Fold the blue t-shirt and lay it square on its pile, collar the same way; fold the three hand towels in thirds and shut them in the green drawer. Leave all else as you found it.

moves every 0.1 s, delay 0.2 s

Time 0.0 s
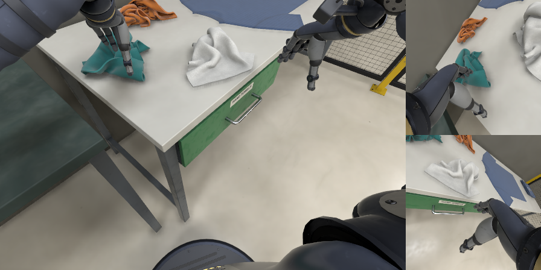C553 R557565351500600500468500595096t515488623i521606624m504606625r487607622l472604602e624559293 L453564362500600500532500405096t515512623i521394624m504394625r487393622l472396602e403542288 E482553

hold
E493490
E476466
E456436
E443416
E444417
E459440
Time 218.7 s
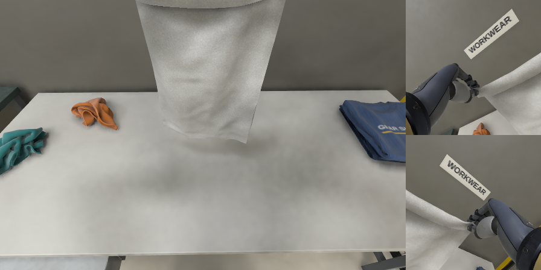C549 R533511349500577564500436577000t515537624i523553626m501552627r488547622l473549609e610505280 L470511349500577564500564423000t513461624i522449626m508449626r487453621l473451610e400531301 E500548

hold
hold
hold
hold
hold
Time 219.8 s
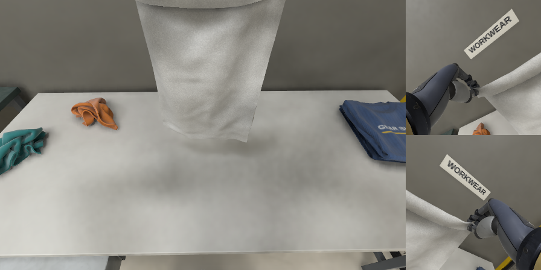C549 R533511349500577564500436577000t515537624i523553626m501552627r488547622l473549609e610505280 L470511349500577564500564423000t513461624i522449626m508449626r487453621l473451610e400531301 E500548

R499500508 L499500507
R498501517501500500500 L497501516501500500500
R496503526 L495503525
R495504532502500500500 L495505531502500500500
R495506533e492505513 L495505533
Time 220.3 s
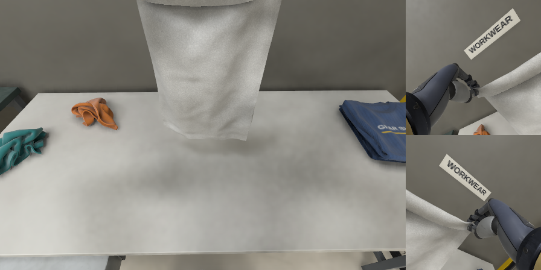C548 R532511354500576565500435576000t515537624i523553626m501552627r488547622l473549609e609506282 L469511354500576565500565424000t513461624i522449626m508449626r487453621l473451610e400532302 E500548

R496507532502499500500e492504511 L495506531502500500500
R497507531 L496507529502500500500
R497508530503500500500 L496508530502499500500
R497509530 L497509530503499500500e501508502
R497510530502500501500 L497511530
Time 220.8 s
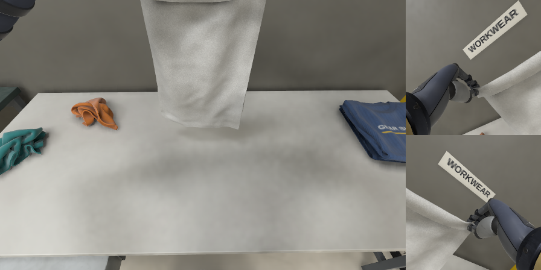C548 R529515372500575567499433575000t515537624i523553626m501552627r488547622l473549609e604508289 L467515371499574567500567426000t513461624i522449626m508449626r487453621l473451610e400537303 E500548

R498511529502499501500 L497511529502500499500
R498511529502499500500e492508511 L498510528502500499500
R499511528503500500500e490507511 L498511528502500500500
R499511528e490509512 L499512528503500500500
R499513529502500500500e490511512 L499513529
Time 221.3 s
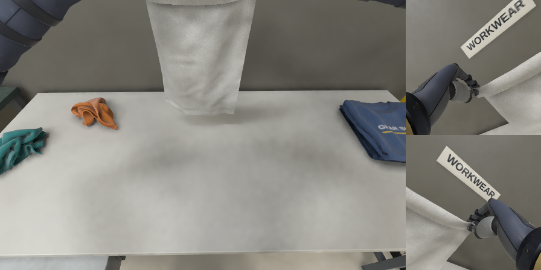C549 R528521390499572570499430572000t515537624i523553626m501552627r488547622l473549609e598514297 L465521389499572569501569428000t513461624i522449626m508449626r487453621l473451610e402543305 E500548

R499515530502500500500e489511512 L499513530502500500500
R500517532503500500500e488513513 L500517531503500500500
R500518532503500500500e487515514 L500519531503500500500
R500520528503500500500e489516512 L500520528503500500500
R499521522e491516510 L499520523
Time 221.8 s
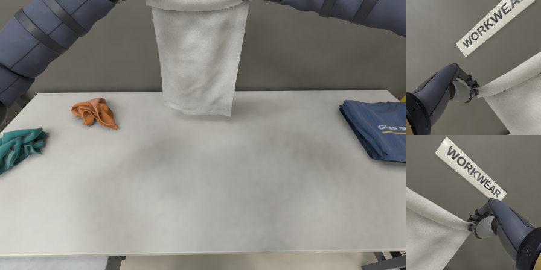C549 R528529406499569572499428569000t515537624i523553626m501552627r488547622l473549609e593519303 L465529404499569572501572431000t513461624i522449626m508449626r487453621l473451610e406547308 E500548

R499522511e496513506 L499522512
R500522500499500501500 L500522500499500500500
R501523489497500500500 L500523489497500500500
R501524482496500500500 L500524481496500500500
R500525477495500500500 L500526477495500500500
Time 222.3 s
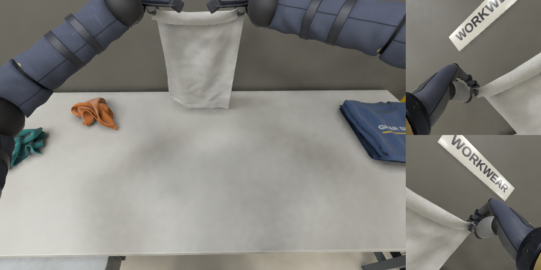C549 R528541412499569572499428569000t515537624i523553626m501552627r488547622l473549609e589527307 L465541411499569572501572431000t513461624i522449626m508449626r487453621l473451610e409553309 E500548

R500524476495500500500e512502495 L500525476495500500500e487507493
R500523476494500500500 L500523477494500500500
R501522477493500500500 L500521477493500500500
R501521477492500500500 L501521476492500500500
R500520476492500500500 L501520476492500500500
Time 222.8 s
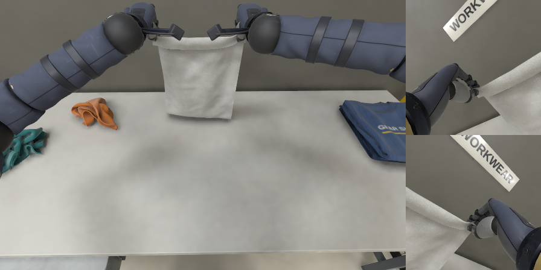C549 R528556399499577564499436577000t515537624i523553626m501552627r488547622l473549609e597530305 L465556398499577564501564423000t513461624i522449626m508449626r487453621l473451610e401560304 E500548

R500519475492500500500e507498495 L500519475492500500500
R500518474493500500500 L500518475493500500500
R500518474493500499500 L500518474493500500500
R501519475492500499500 L501519474492500500500e492501494
R501519475492500500500 L501519475492501500500
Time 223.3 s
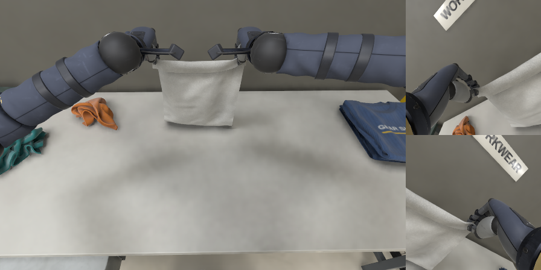C549 R528566386499584554499446584000t515537624i523552626m501552627r488547622l473549609e601530302 L465566385499584555502555416000t513461624i522449626m508449626r487453621l473451610e398562301 E500548

R500519475492500500500 L500519476492501500500
R500520476491500500500e504500497 L500520476491500500500
R500520476491500500500 L500520476491500500500
R500519476491500500500 L501519476491500500500
R500520476491500500500 L501519476491500500500
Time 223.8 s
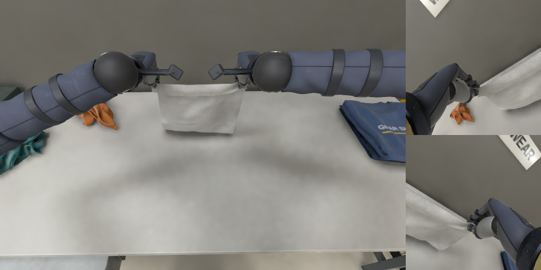C549 R528578371499592540499460592000t515536624i523552626m501552626r488547622l473549609e605532300 L465578369499592540501540408000t513461624i522449626m508449626r487453621l473451610e393565297 E500548

R501520476492500500500 L501520476491500500500
R501520476492500499500 L500520477491500500500
R500520476491500499500e501501499 L500520477492500500500e496503495
R500519477491500500500e501500499 L500520477492500500500e496502496
R500514482493500500500 L500515481493500500500
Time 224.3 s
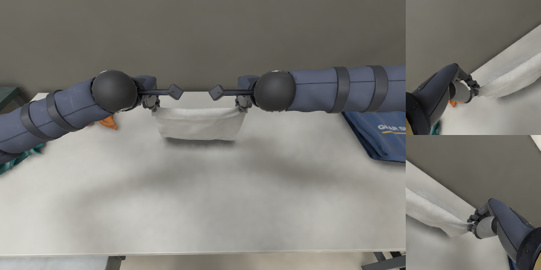C549 R528588358499596526498474596000t515536624i523552626m501552626r488547622l473549609e606535299 L465588357500597526502526404000t513461624i522449626m508449626r487453621l473451610e391568295 E500548

R500510488495500500500 L500510487495500500500
R500506494 L501505494
R500502498
L500500500499500500500
hold
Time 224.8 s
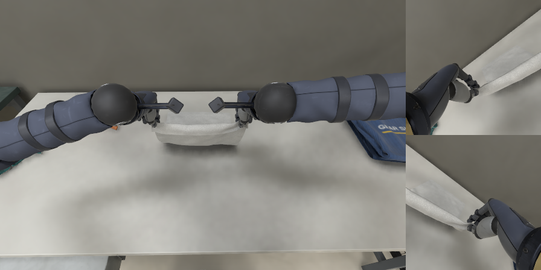C549 R528594351499598518498482598000t515536624i523552626m501552626r488547622l473549609e607535299 L466594350500598518502518402000t513461624i522449626m508449626r487453621l473451610e390569293 E500548

hold
hold
hold
hold
hold
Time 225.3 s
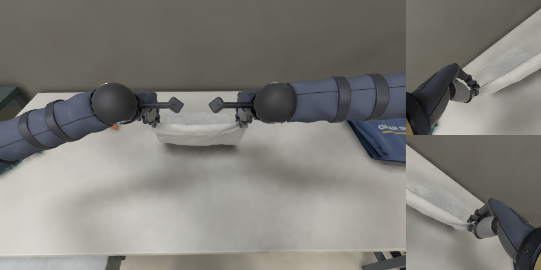C549 R528594351499598518498482598000t515536624i523552626m501552626r488547622l473549609e607535299 L466594350500598517502517402000t513461624i522449626m508449626r487453621l473451610e390569293 E500548

R500504495498500500500 L500504495498500500500
R500509489495500500500 L500509489496500500500
R501514484493500499500 L500514484494500500500
R501516480492500499500 L500517480492500500500
R500518478492500500500 L500518478491500500500
R500518478492500500500 L500518479492500500500
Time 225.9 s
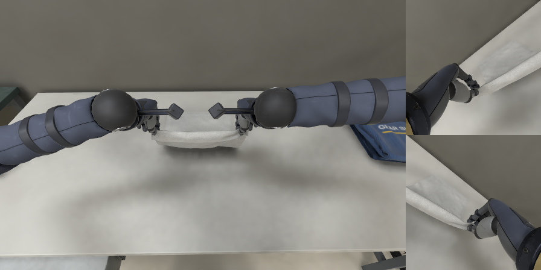C549 R529599345500599510498490599000t515536624i523552626m501551626r488547622l473549609e607536299 L466599344500599511502511401000t513461624i522449626m508449626r487453621l473451610e390570293 E500548

R501518478491500500500e501503500 L500518479492500500500
R500518478491500500500 L500518478491500500500
R500517479491500500500 L500518478491500500500
R500518478491500499500 L500518478491500500500
R501518478491500499500 L500517479491500500500
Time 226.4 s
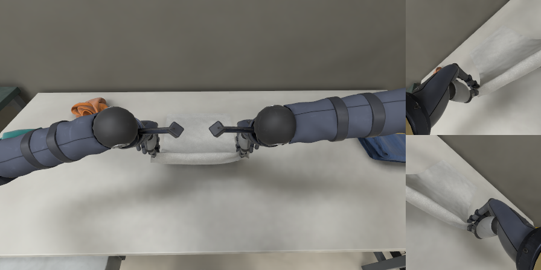C549 R529609333500600494498506600000t515536625i523552626m501551626r488547622l473549609e608540299 L466609332500600495502495400000t513461624i522449626m508449626r487453621l473451610e389574290 E500548

R500517478491500500500 L500517478491500500500
R500517478491500500500 L501517478491500500500e498504496
R501517477491500500500 L501517478491501500500
R501517477491500500500e499505501 L500517478491501500500
R500517478491500500500 L500517477491500500500
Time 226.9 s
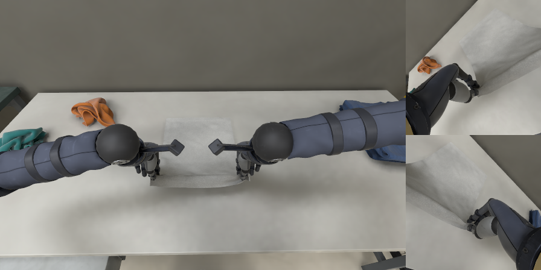C549 R529619320501597478498522597000t515536625i523552626m501551626r488547622l473549609e607545300 L466619319500598478502478402000t513461624i522449626m508449626r487453621l473451610e388578287 E500548

R500516478491500500500 L500517477491500500500
R501516478491500500500 L500516478491500500500
R501513482493500500500 L501512483493500500500
R500508488495500500500 L501509488495500500500
R500504494497500500500 L500504494
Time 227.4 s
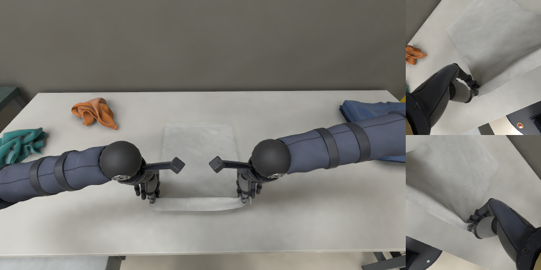C549 R529628307501593462498538593000t515536625i523552626m501551626r488547622l473549609e607549301 L466628306500593462502462407000t513461624i522450626m508449626r487453621l473451610e387582284 E500548

L499501498
R500500500
hold
hold
R500498506 L500498506499500500500
R499496513 L501497513
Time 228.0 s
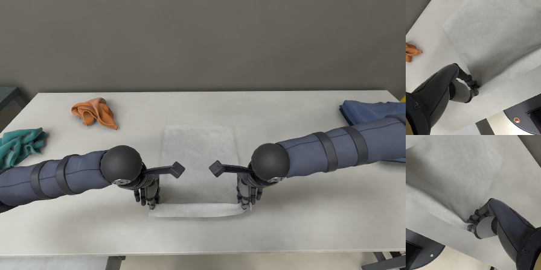C549 R529629305501591459499541591000t515536625i523551626m501551626r488547622l473549609e607551301 L466630304500592460501460408000t513461624i522450626m508449626r487453621l473451610e387583283 E500548

R499496521499500500500 L501496520498500500500
R500498525498500500500 L500497525497500500500
R500499527497500500500e493495504 L500499528497500499500
R499501528497500500500 L500501528497500499500
R499502527497500500500 L499502527497500500500
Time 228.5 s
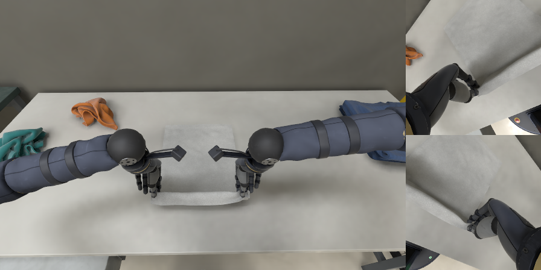C549 R529628314501590457499543590000t515536625i523551626m501551626r488547622l473549609e606550301 L466628313500590456502456410000t513461624i522450626m508449626r487453621l473451610e389582286 E500548

R500504526497500500500 L499504526497499500500
R500507526496500500500 L500507525497500500500e510498510
R500511525496500500500 L500511525497500500500e510498510
R500515524496500500500 L500514524496500500500
R500517522496500500500 L499517522496500500500
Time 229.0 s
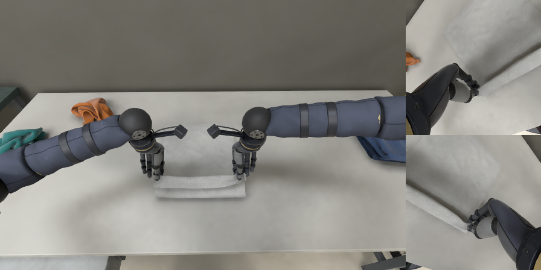C548 R529630329501587451499549587000t515536625i523551626m501551626r488547622l473549609e602550304 L466631328501587451501451413000t513461624i522450626m508449626r487453621l473451610e394581291 E500548

R500519519496500500500 L499519520496500500500
R500520516496500500500 L499520516496500500500
R500517512497500499500 L500517511497500500500
R500512508498500499500 L500513507498500500500
R500506503 L500507503
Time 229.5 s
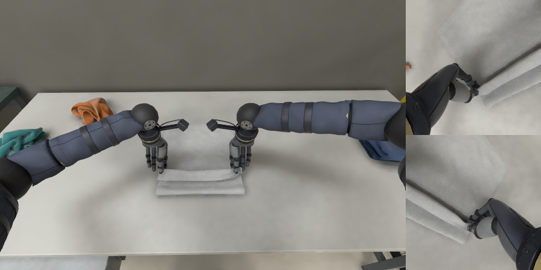C549 R529640339501583444498556583000t515536625i522551626m501551626r488547622l473549609e595557308 L466640338501582443501443418000t513461624i522450626m508449626r487453621l473451610e400584296 E500548

hold
hold
hold
hold
R500500502502500501500t505536482i496479490m503491495r499503500l499503501e501496500 L500499502502500500500t506466483i497519491m497510495r500497501l499497500
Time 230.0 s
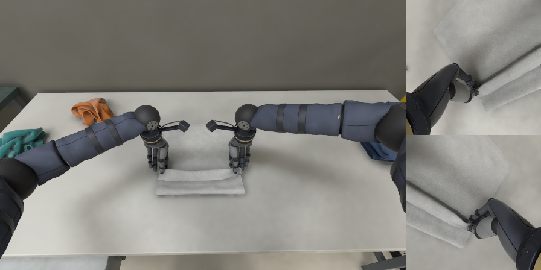C548 R529643341501582443499557582000t515536625i522551626m501551626r488547622l473549609e593559309 L466643340501582442501442418000t513461624i522450626m508449626r487453621l473451610e402585296 E500548

R499500503505500501500t502516493i498500499m502503499r499510502l497510502 L500499504505499500500t504487494i498501498m497497498r500491501l498490501
R499500505507500500500t500490500i500520501m502521500r499522501l498523502 L499499505508499500500t502513500i500483501m497480500r499476501l498477501
R500500506509500500500t500479500i500525499m501520500r500524500l500524500 L499499506509500500500t503524501i500476500m498479500r500475501l500476500
R500500507510500500500t500475501i499524498m502517499r501517499 L500499507510500500500t503528501i499478499m499482499r501483500
R500500506510500500500t500485500i499512498m501512499r501509499l502508499 L500500507511500500500t500516500i499485498m499488499r501490499l501491499
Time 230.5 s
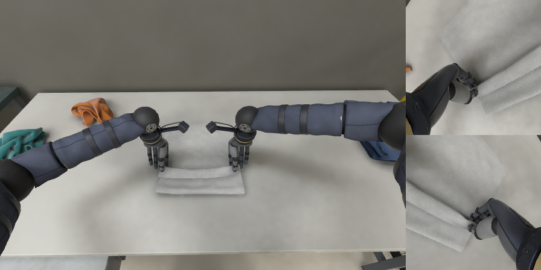C549 R528643343501586450498550586013t515535624i522562627m503563626r487562623l470565611e593557309 L465643342501587450502450413010t514464623i521440626m505437626r487438623l470436611e401585295 E500548

R500500507511500501500t500496500i499503500m501507500r500506499l501506499 L500501507511500500500t500505500i500495499m500494500r500494499l501494499
R500501507511500501500 L500501506510500500500t499499500r500496499
R500501507510500500500r500503500 L500501507510500500500
R500501509510501500500 L500501509510500500500t500499500
R500501510510500500500 L500501510510500500500
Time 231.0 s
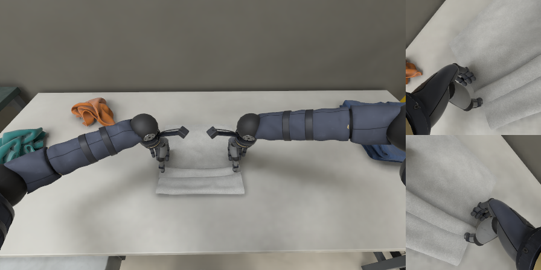C548 R528643347500595468498532595048t515515625i521578625m504578625r487577621l472580609e596557307 L465643346501595468502468405048t515485624i521422625m504422625r487422622l472421609e398586293 E500548

R500501512510500500500 L499501512510500501500
R500501514510500500500e498501501 L500501514510500501500
R500501516511500500500 L500501516511500500500
R500500518511500500500 L500501517511500500500
R499500518510500501500 L499500518510500500500e501500501
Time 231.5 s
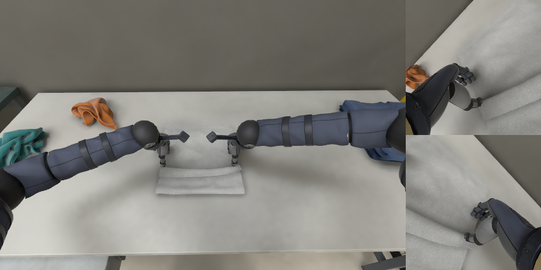C549 R528644355500599487498513599048t515516625i521578626m504578625r487578622l472580609e596558307 L465644354500599487502487401047t515484624i521422625m504422625r487422621l472420609e398587291 E500548

R499499519507500501500 L500499520507500500500
R500498520504500500500 L500497521504500500500
R500495522 L500494522
R499492523e491494505 L500492523
R498489524e488492507 L500490524
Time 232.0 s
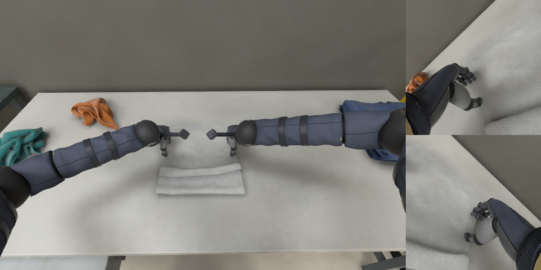C549 R528643366500600500498500600048t515516625i521578626m504578625r487578622l472580609e595561308 L465643365500600500502500400047t515484624i521422625m504422625r487422621l472420609e399587293 E500548

R499488524 L500489524
R499489524 L501489523
R499489524 L501489523
R499490523 L501490523
R499490522 L500490523
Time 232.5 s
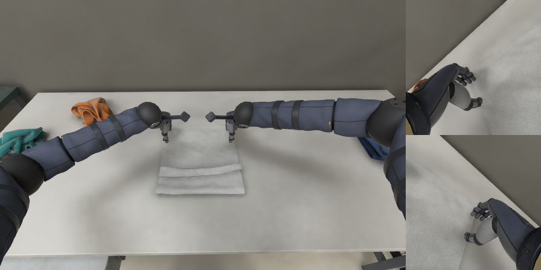C549 R527638379500600500498500600048t515516625i521578626m504578625r487578622l472580609e589558311 L465638378500600499502499400047t515484624i521422625m504422625r487422621l472420609e405584298 E500548

R499490523 L500490523
R499491522e486496505 L500491522e513490510
R499493517 L500493517
R499495512 L500495512
R500498505 L500497505
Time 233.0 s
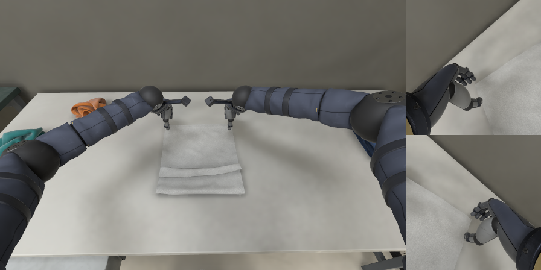C549 R527633391500600500498500600048t515516625i521578626m504578625r487578622l472580609e582557313 L465633391500600499502499400047t515484624i521422625m504422625r487422621l472420609e412581304 E500548

R500499501 L500498501
hold
hold
R500500493t500505500i500495500m500496500r500496500l500496500 L500500493t500496500i500504500m500505500r500504500l500505500
R499500485499500500500t500513500i500488500m500488500r500488500l500488500 L501500485499500500500t500488500i500512500m500512500r500512500l500512500
R499500476498501500500i500487500m500488500r500488500l500488500 L502500477t500488500m500512500l500512500
